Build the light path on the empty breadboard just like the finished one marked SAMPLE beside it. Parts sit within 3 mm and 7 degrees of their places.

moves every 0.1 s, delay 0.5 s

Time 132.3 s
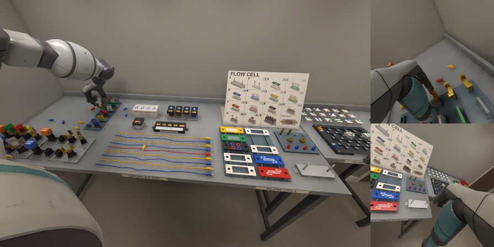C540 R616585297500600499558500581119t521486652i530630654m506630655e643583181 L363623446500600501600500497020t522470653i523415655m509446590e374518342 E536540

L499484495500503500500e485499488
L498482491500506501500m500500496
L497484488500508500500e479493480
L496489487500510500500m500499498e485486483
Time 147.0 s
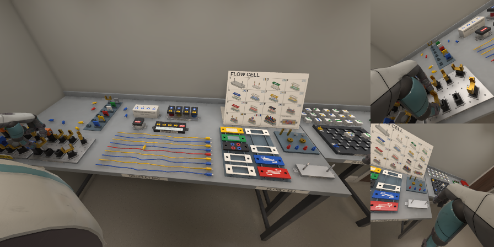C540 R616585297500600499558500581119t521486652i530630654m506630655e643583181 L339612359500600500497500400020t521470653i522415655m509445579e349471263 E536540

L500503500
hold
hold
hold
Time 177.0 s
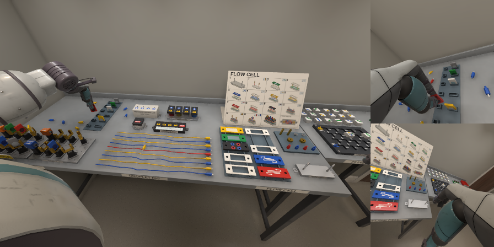C540 R616585297500600499558500581119t521486652i530630654m506630655e643583181 L369606417496600509550510414000t521454653i525433655m509446583e332559285 E536540

L488501465499470501500
L488502466499471501500
L490503472498476500500e501502502
L493503479498482500500e500494503
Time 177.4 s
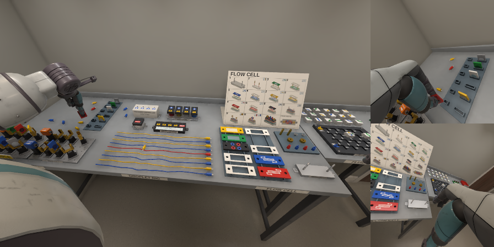C540 R616585297500600499558500581119t521486652i530630654m506630655e643582181 L364605401493600507582509443000t521454653i525433655m509445580e332560282 E536540

L494502483498485500500e498482503
L495503485499487500500e497475502
L496504488499489501500e497477502
L497504492499493501500e499485503
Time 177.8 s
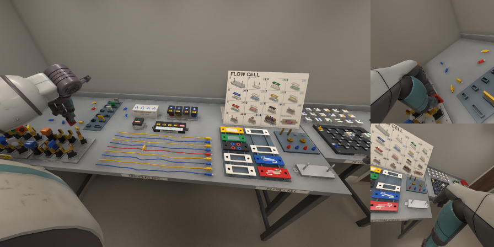C540 R616585297500600499558500581119t521486652i530630654m506630655e643583181 L358606387491600504598509481000t521454653i525433655m509445579e332563280 E536540

L498503497
hold
hold
hold
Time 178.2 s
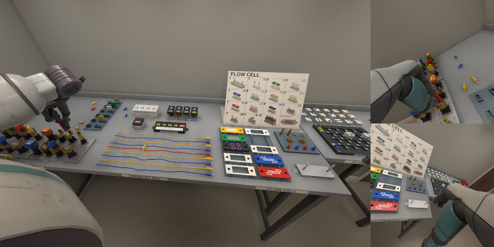C540 R616585297500600499558500581119t521486652i530630654m506630655e643583181 L356607380491600501600509502000t521454653i525433655m509445579e331557280 E536540

L500502500500499500500
L499503499500498500500
L499504499
L499505500
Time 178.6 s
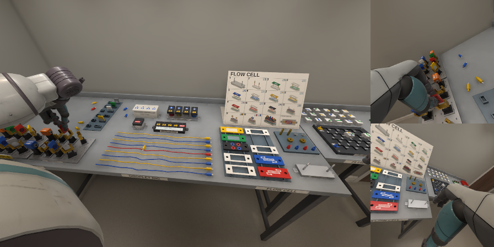C540 R616585297500600499558500581119t521486652i530630654m506630655e643583181 L355608379491600500599509506000t521454653i525433655m509445579e330553281 E536540

L500506500
L500505500
L500502500501500500500
hold
L500500500
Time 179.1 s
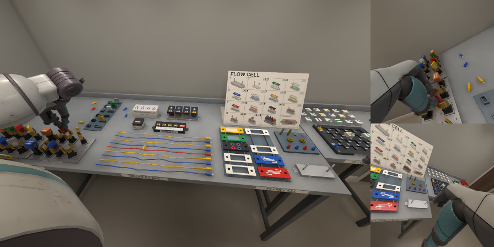C540 R616585297500600499558500581119t521486652i530630654m506630655e643583181 L355609378491600500599509508000t521454653i525433655m509445579e330554281 E536540

hold
L500501500
L500503500
L500507500
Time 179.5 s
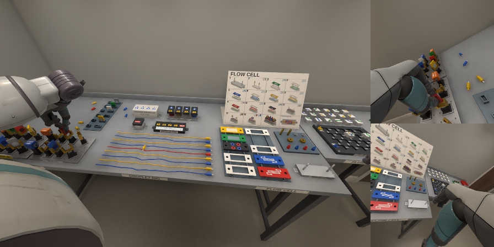C540 R616585297500600499558500581119t521486652i530630654m506630655e643583181 L355611378491600500599509508000t521454653i525433655m509445579e330554281 E536540

L500510500
L500510500
L500508500
L500505500
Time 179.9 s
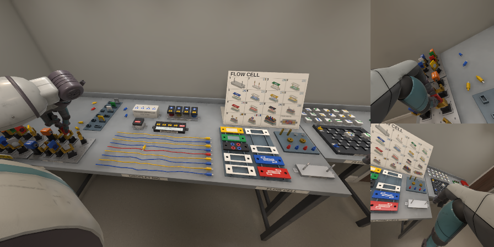C540 R616585297500600499558500581119t521486652i530630654m506630655e643583181 L355611378491600501599509508000t521454653i525433655m509445579e330554281 E536540

hold
hold
Lt502491497m500499499
hold
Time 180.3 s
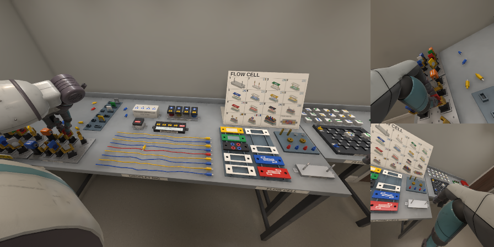C540 R616585297500600499558500581119t521486652i530630654m506630655e643583181 L355615378491600501599509508000t521454653i525433655m509445579e331554281 E536540

Lt502493498i501506498
Lt500498499i500502499m500501500
Lt500501500i500499500m500501501
hold
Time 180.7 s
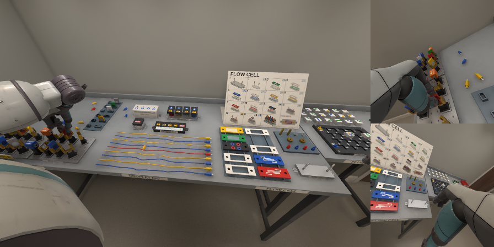C540 R616585297500600499558500581119t521486652i530630654m506630655e643583181 L355615379491600501599509508000t521454653i525433655m509445579e330555281 E536540

Lt500501500i500499500
Lt500501500
Lt500503500i499497500
Lt500504500i499496499
Lm500500501
Lt501501500i500497500m500501506
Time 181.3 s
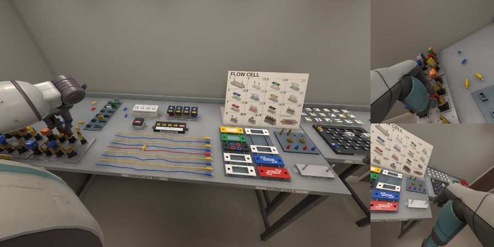C540 R616585297500600499558500581119t521486652i530630654m506630655e643583181 L355616379491600501599509508000t521455653i525432655m509445579e330555281 E536540

L500499500t501501500i500496500m500501505
L500494500i499496500m500503506
L500488501500501500500m500502505
L502484507500505500500t500502500i499497500m500501505e500495502
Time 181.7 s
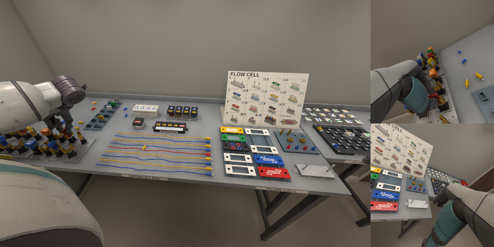C540 R616585297500600499558500581119t521486652i530630654m506630655e643583181 L355616378491600501599509508000t521458653i524429655m509445580e331555281 E536540

L505485515500510500500
L509490527500518500500m500499502
L512495537500525500500m500499502
L514499542500529500500m500499502e504504510
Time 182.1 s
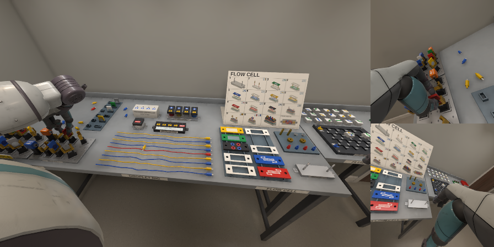C540 R616585297500600499558500581119t521486652i530630654m506630655e643583181 L355615378491600501599509508003t521460653i524425655m509446585e331555281 E536540

L514500543500530500500m500499502e503505508
L513500544501530500500m500499502e504509508
L514499544501530500500e503510506
L514499544501531499500
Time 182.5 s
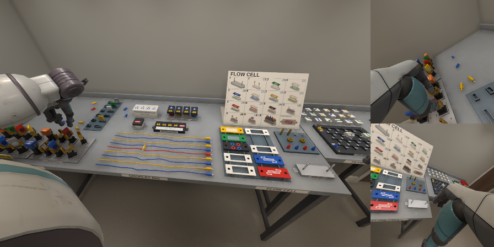C540 R616585297500600499558500581119t521486652i530630654m506630655e643583181 L357609385491600502599509493006t521461653i523422655m509447590e331553283 E536540

L513501544501531499500
L513502544502530499500
L514503544502530499500
L514505544502530499500e506494516
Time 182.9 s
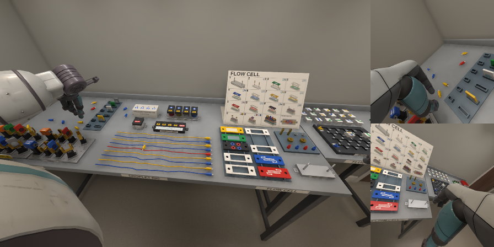C540 R616585297500600499558500581119t521486652i530630654m506630655e643582181 L363609403492600503588509453007t521461653i523422655m509446592e332554287 E536540

L513508543501530499500e508489521
L512514540501528499500
L511519535502524499500
L507519523502515499500
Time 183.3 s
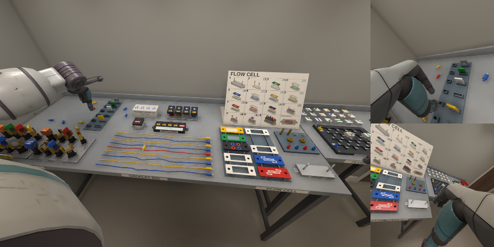C540 R616585297500600499558500581119t521486652i530630654m506630655e643583181 L369609421494600506559508420007t521461653i523422655m509446593e334555293 E536540

L502516510501507499500
L499509502
hold
L500500500501500500500
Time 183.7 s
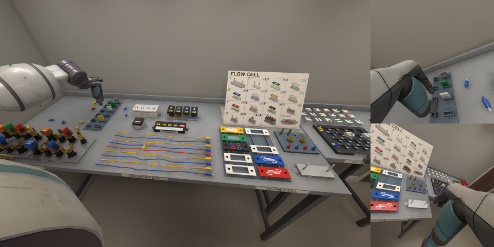C540 R616585297500600499558500581119t521486652i530630654m506630655e643583181 L375612439497600507521508402007t521462653i523422655m509446593e338551302 E536540

L501501500
hold
L500501500
L500504500
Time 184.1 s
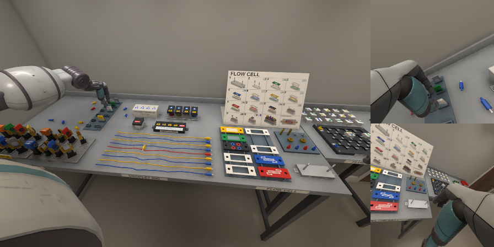C540 R616585297500600499558500581119t521486652i530630654m506630655e643582181 L376619445499600508506508401007t521462653i523422655m509446593e341550306 E536540

L500509500500501500500
L500514500
L500517500t500499500
L500514500t500496500i500504500
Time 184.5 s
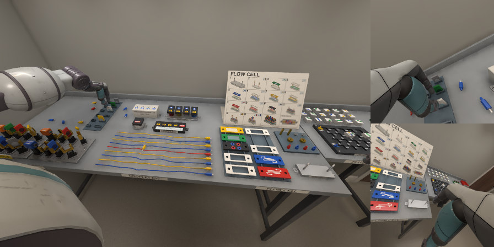C540 R616585297500600499558500581119t521486652i530630654m506630655e643582181 L376619445499600509506509401007t521462653i523422655m509446593e340550306 E536540

L500509500
L500504500
Lt500497500i501504500
Lt500497500i501504500
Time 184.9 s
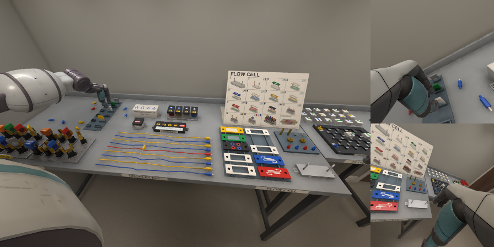C540 R616585297500600499558500581119t521486652i530630654m506630655e643583181 L377623445499600509505509401007t521462653i523422655m509446593e341550307 E536540

Li501504500
Lt500497500i500504500
Lt500497500i500504500
Lt500497500i500504500
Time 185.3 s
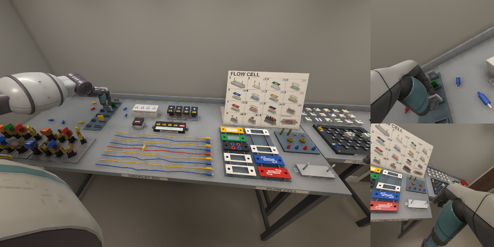C540 R616585297500600499558500581119t521486652i530630654m506630655e643582181 L377627445499600509505509401002t521458653i524426655m509446593e341550308 E536540

Lt500499499i500502499m500500499
Lt500495498i501505498m500500497
Lt501491497i502508497m500501496
Lm500500496
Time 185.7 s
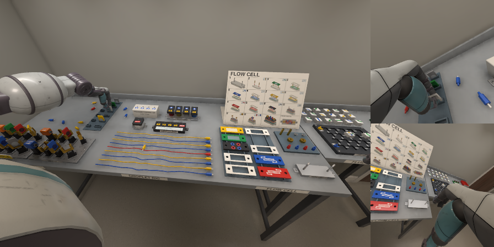C540 R616585297500600499558500581119t521486652i530630654m506630655e643582181 L377627445499600509505509401000t522455653i525430655m509446593e341550308 E536540

Lm500500496
Lm500500496
L500496500m500500496
L500490500m500500496
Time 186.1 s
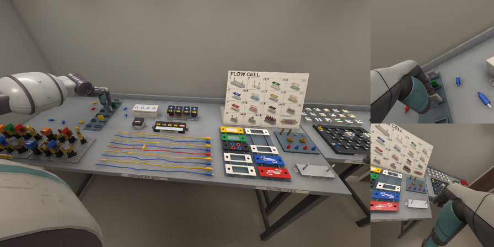C540 R616585297500600499558500581119t521486652i530630654m506630655e643583181 L377627445499600509506509401000t522455653i525432655m509446592e341550308 E536540

L499479498500499500500
L498468495500497500500m500500496e495500491
L494462485500492500500e491503482
L489462472500486500500e488507475
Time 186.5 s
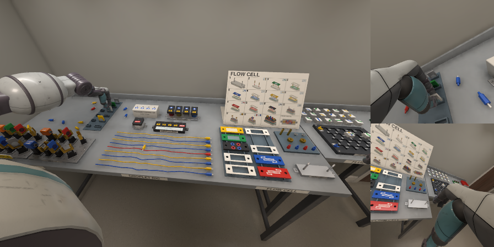C540 R616585297500600499558500581119t521486652i530630654m506630655e643582181 L377627445499600509506509401000t522453653i525432655m509446587e341550308 E536540

L484467461500480500500m500499498e486511468
L482475454499476500500e487511467
L480484450499474500500e489510469
L479489450499473500500e490509469
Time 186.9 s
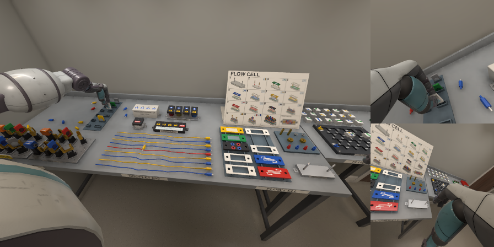C540 R616585297500600499558500581119t521486652i530630654m506630655e643582181 L376621445499600509507509401000t522453653i525432655m509446583e340551305 E536540

L479495448499472501500e492508472
L479496448499472501500e493505474
L479499448498472500500e494504476
L479501448498472500500
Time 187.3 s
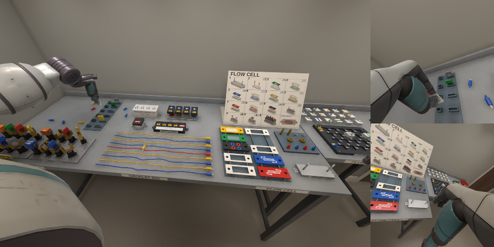C540 R616585297500600499558500581119t521486652i530630654m506630655e643583181 L370605430497600509534510406000t522453653i525432655m509445579e334555293 E536540

L479502448498472501500
L478502448498472501500e497506479
L478504448498472500500e497504478
L479505448498472500500e498508478
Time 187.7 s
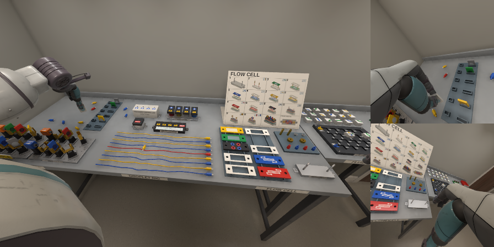C540 R616585297500600499558500581119t521486652i530630654m506630655e643583181 L362602411494599509564510423000t522453653i525432655m509445579e331559279 E536540

L480507451498473500500e499511479
L482510455498476500500e498501480
L485512465498481500500e496488483
L491513479499488501500e497487491
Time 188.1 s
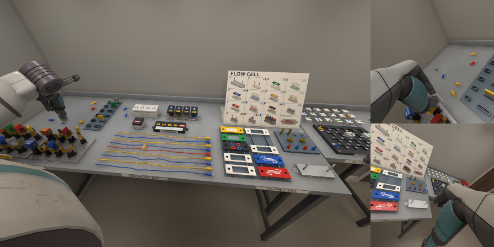C540 R616585297500600499558500581119t521486652i530630654m506630655e643582181 L351601386492600505591510459000t522453653i525432655m509445579e329562268 E536540

L496511490499494501500
L499506497
hold
hold
